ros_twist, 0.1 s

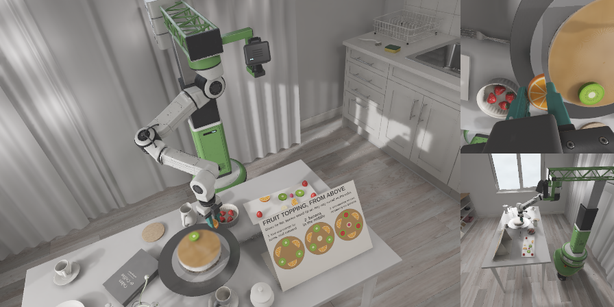R 739 -187 168, -1 1 -100, 44 -90 -1, 27. Base. Camera 1663 -257 1199, -78 17 -60, 32 93 -16

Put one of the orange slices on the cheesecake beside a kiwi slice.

twist: {linear: {x: 0.065, y: -0.110, z: -0.044}, angular: {x: -0.04, y: -0.02, z: 0.34}}
gripper: {position: 0.026}
cmd_vel: {linear: {x: 0.000, y: 0.000}, angular: {z: 0.00}}
